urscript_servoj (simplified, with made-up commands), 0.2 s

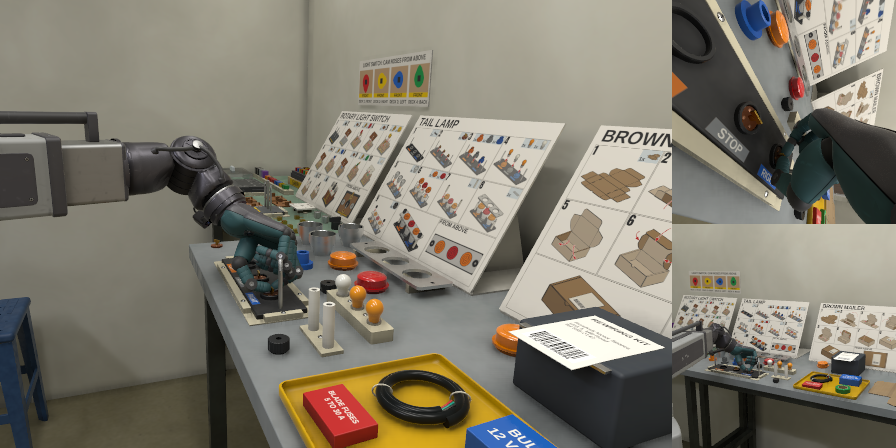R joints -34 90 56 -45 -69 23, 619 223 15, 9 -55 -83, 99 16 1, 0, tips 18 38 104, 20 53 102, 7 33 71, -9 29 66, -18 31 58. Torso joints 510. Base. Camera 638 -459 282, 10 97 -23, 100 -9 3
servoj([-0.5981, 1.5697, 0.056, -0.7874, -1.2028, 0.3969])
rq_move(255)
set_thumb([0.018, 0.038, 0.104])
set_index([0.020, 0.053, 0.102])
set_middle([0.007, 0.033, 0.071])
set_ring([-0.009, 0.029, 0.066])
set_little([-0.018, 0.031, 0.058])
set_torso([0.510])
set_base([0.000, 0.000, 0.0000])

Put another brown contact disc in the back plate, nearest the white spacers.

servoj([-0.5980, 1.5742, 0.055, -0.7860, -1.2058, 0.3935])
set_thumb([0.018, 0.037, 0.104])
set_middle([0.007, 0.032, 0.071])
set_ring([-0.008, 0.029, 0.065])
set_little([-0.016, 0.031, 0.058])
set_base([0.000, 0.000, 0.0001])
